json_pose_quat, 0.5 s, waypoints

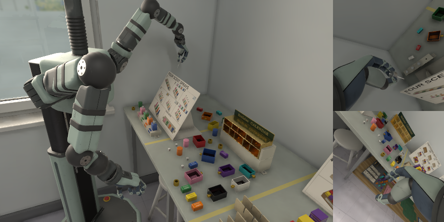R 383 -238 100, 0 -1 -100, 74 68 -1, 48, tips 13 9 105, 20 69 105, 6 70 105, -8 33 55. L 278 646 348, -28 -13 -95, -52 -81 26, 11, tips 12 -27 104, 21 -51 105, 5 -49 105, -8 -37 47. Base. Camera 678 -715 708, -30 84 -46, 94 35 2
{"right": {"position": [0.383, -0.238, 0.100], "rotation": [0.000, -0.403, -0.915, 0.004], "gripper": 0.048, "thumb": [0.013, 0.009, 0.105], "index": [0.020, 0.069, 0.105], "middle": [0.006, 0.070, 0.105], "ring": [-0.008, 0.033, 0.055]}, "left": {"position": [0.278, 0.646, 0.348], "rotation": [0.103, 0.945, -0.287, -0.119], "gripper": 0.011, "thumb": [0.012, -0.027, 0.104], "index": [0.021, -0.051, 0.105], "middle": [0.005, -0.049, 0.105], "ring": [-0.008, -0.037, 0.047]}, "base": [0.000, 0.000, 0.000]}

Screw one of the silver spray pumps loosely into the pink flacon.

{"right": {"rotation": [0.001, -0.403, -0.915, 0.003], "index": [0.020, 0.068, 0.105], "ring": [-0.008, 0.034, 0.055]}, "left": {"position": [0.244, 0.638, 0.383], "rotation": [0.101, 0.883, -0.429, -0.162], "gripper": 0.000, "thumb": [0.015, -0.036, 0.101], "index": [0.018, -0.043, 0.102], "middle": [0.005, -0.047, 0.104], "ring": [-0.008, -0.036, 0.047]}, "base": [0.000, 0.000, -0.001]}
